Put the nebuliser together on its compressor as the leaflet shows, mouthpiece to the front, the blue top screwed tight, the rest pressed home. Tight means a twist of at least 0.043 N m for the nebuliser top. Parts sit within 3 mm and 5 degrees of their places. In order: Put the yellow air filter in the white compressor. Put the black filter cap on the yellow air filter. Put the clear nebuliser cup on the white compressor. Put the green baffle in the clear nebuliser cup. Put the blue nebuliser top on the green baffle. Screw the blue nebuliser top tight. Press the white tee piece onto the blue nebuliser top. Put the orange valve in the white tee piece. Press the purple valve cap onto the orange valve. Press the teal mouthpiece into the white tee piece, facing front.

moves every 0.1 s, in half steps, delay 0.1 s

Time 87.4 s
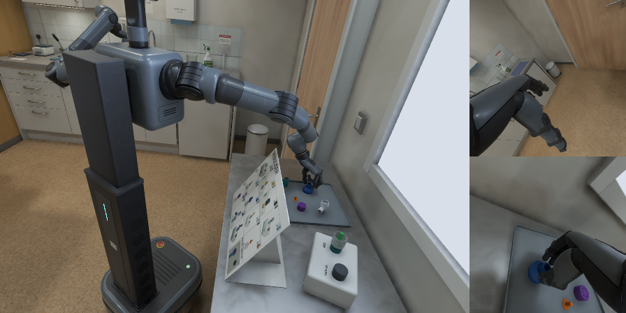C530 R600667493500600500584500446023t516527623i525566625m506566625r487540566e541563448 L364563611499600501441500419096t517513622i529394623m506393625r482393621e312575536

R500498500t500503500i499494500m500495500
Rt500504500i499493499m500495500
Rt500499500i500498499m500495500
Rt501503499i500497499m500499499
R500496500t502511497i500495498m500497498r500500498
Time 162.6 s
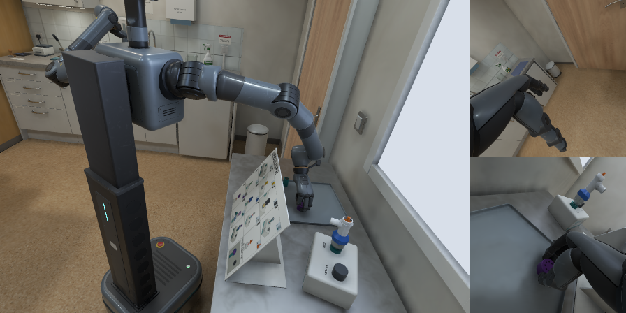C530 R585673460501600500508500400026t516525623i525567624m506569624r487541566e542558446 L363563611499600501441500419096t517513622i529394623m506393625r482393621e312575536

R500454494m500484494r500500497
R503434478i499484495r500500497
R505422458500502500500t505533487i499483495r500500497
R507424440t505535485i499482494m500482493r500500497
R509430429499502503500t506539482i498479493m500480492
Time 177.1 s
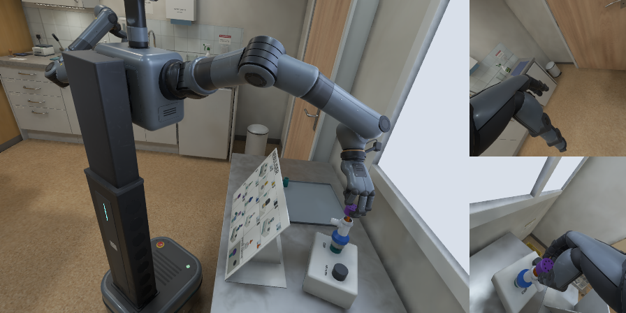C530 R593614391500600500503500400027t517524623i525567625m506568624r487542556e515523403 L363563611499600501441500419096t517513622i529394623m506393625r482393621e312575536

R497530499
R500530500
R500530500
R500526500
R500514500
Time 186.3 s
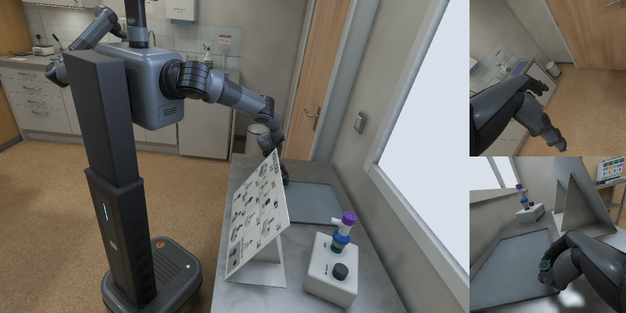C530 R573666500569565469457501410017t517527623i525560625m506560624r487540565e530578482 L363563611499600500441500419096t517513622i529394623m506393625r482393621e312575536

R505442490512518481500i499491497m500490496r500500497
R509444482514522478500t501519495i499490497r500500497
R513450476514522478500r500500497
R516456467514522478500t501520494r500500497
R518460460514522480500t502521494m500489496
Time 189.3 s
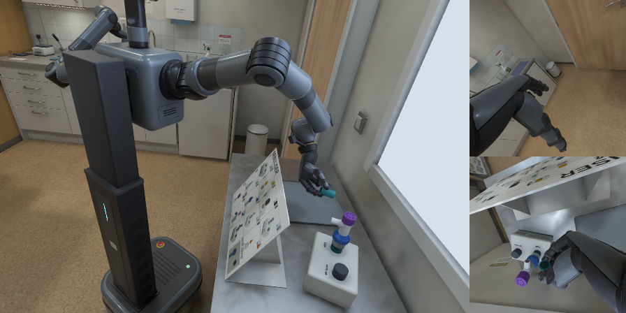C530 R579619415549527417481596520016t517527623i525560625m506560625r486543556e520524408 L363563611499600500441500419096t517513622i529394623m506393625r482393621e312575536

R477500446512520479500
R480514454514522478500
R483528463514522480500
R490542476514520480500
R495552485512518481500
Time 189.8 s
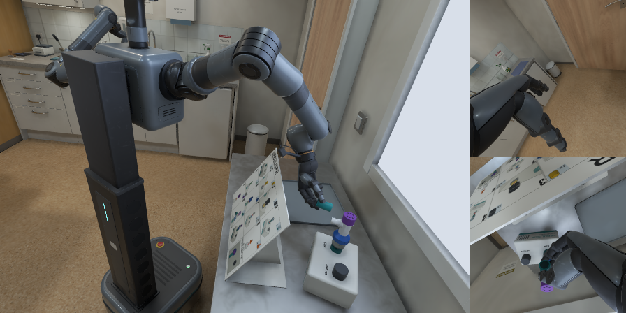C530 R573622402537530412506594534016t517527623i525560625m506560625r486543556e511519403 L363563611500600501441500419096t517513622i529394623m506393625r482393621e312575536

R497546492510514486500
R499530498506508492500
R500516500
R498508501
R498504501
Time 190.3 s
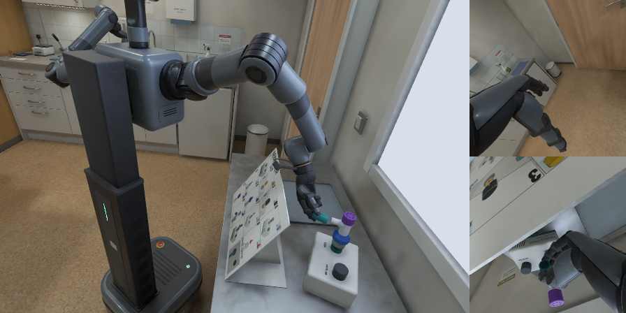C530 R572632401532532411518591538016t517527623i525560625m506560625r486543556e516522405 L363563611499600501441500419096t517513622i529394623m506393625r482393621e312575536

hold
hold
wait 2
R504500501500492500500
R506500500500486500500
R511498496500486500500
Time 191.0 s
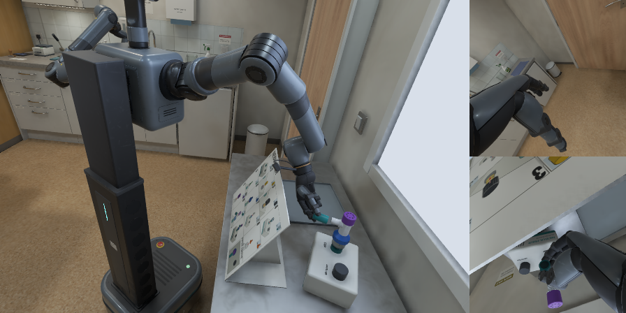C530 R573632401536532412516591539016t517527623i525560625m506560625r486543556e516522405 L363563611499600501441500419096t517513622i529394623m506393625r482393621e312575536

R516498492500490500500
R522500490
R524500490
R523500488
R520500491
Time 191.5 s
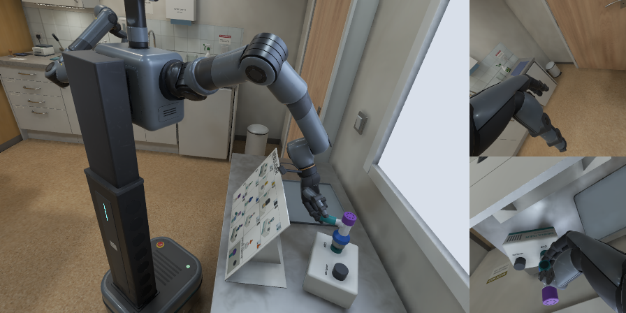C530 R578632399541532414514591540016t517527623i525560625m506560625r486543556e516522405 L363563611499600501441500419096t517513622i529394623m506393625r482393621e312575536

R511500494
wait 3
R502500499t502520494i499491497m500489495
Rt501507498i500497499m500496498
R500500500t500499500i500501500m500501500
Rt500499500i500501500m500501500
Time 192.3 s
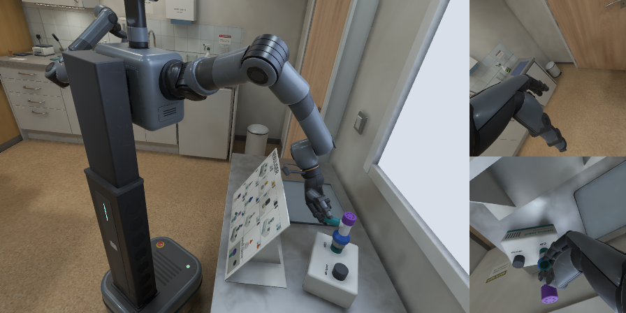C530 R581632398541532414514591540018t517527623i525561625m506561625r486543556e517523405 L363563611499600501441500419096t517513622i529394623m506393625r482393621e312575536

Rt500499500i500502500m500502500
Rt500498500i500502500m500502500
Rt500495500i501507500m500507500r500499502
Rt500490500i501512500m500513500r500499505
Rt500494500m500511500r500497506
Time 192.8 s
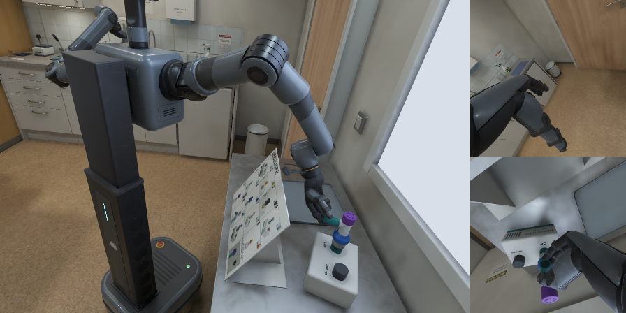C530 R581632398541532414514591540028t517522624i525567625m506567625r487542557e517523405 L363563611499600501441500419096t517513622i529394623m506393625r482393621e312575536

Rt500498500m500506500r500498506
Rr500499505
Rr500500504
R499498503
R493492517
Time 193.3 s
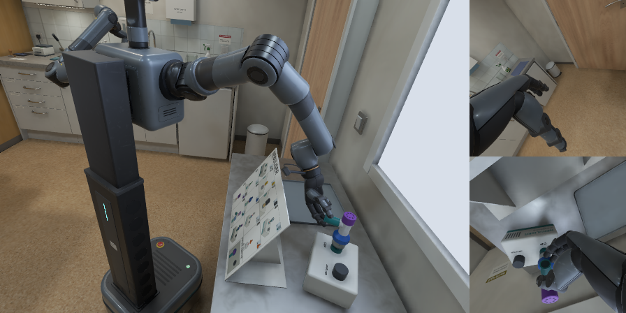C530 R581632398541532414514591540040t517518624i526575625m506575625r487540566e517523405 L363563611499600501441500419096t517513622i529394623m506393625r482393621e312575536

R486486532
R481478538
R480468541
R486448532e470486481
R490428520e455480473
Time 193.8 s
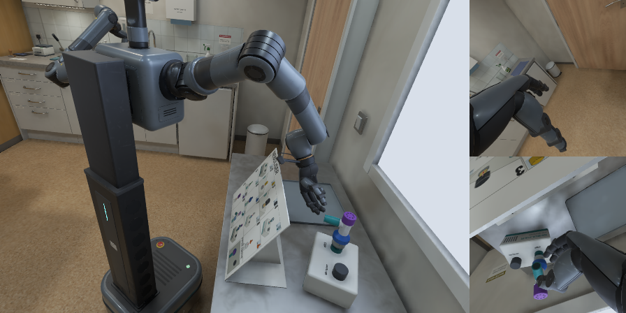C530 R576625407541532414514591540040t517518624i526575625m506575625r487540566e514521404 L363563611499600501441500419096t517513622i529394623m506393625r482393621e312575536

R489422518
R490428520
R492448520
R494470515
R498486507
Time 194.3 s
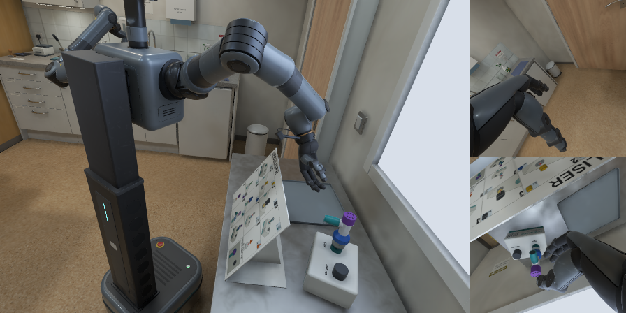C530 R574608412541532415514590540040t517518624i526575625m506575625r487540566e504516399 L363563611499600501441500419096t517513622i529394623m506393625r482393621e312575536

R499494503
hold
hold
R501500502
hold
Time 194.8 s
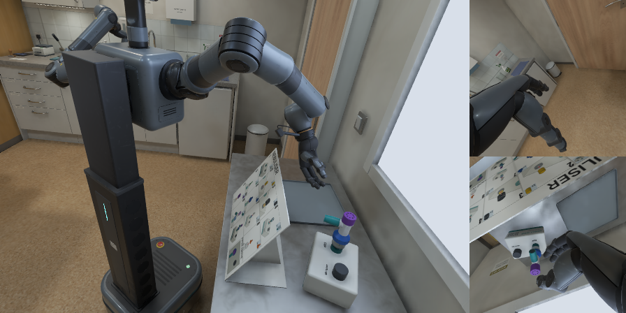C530 R573606413541532414514591540040t517518624i526575625m506575625r487540566e503515399 L363563611499600501441500419096t517513622i529394623m506393625r482393621e312575536

hold
hold
hold
hold
hold
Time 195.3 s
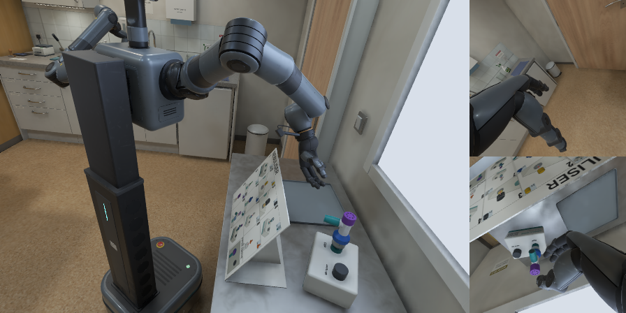C530 R574606413541532414514591540040t517518624i526575625m506575625r487540566e503515399 L363563611499600501441500419096t517513622i529394623m506393625r482393621e312575536

hold
hold
hold
hold
hold
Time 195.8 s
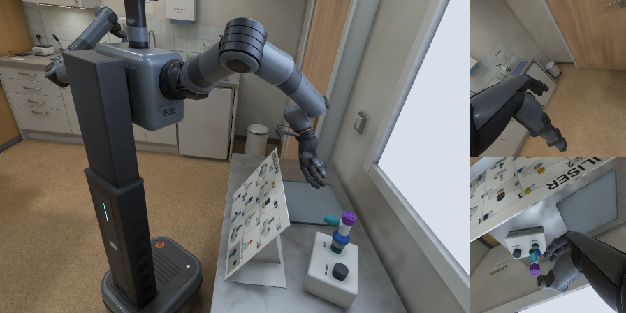C530 R574606413541532414514591540040t517518624i526575625m506575625r487540566e503515399 L363563611499600501441500419096t517513622i529394623m506393625r482393621e312575536

done
